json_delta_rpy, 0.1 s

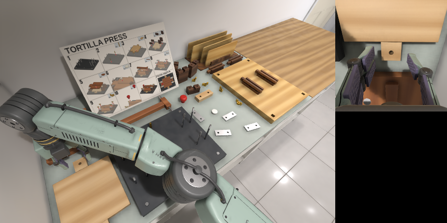R 841 302 935, -1 0 -100, 0 100 0, 57. Base. Camera 509 185 1444, 51 -37 -78, -56 -83 3

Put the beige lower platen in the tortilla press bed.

{"arm": {"position": {"x": 0.0, "y": 0.9, "z": -6.1}}}
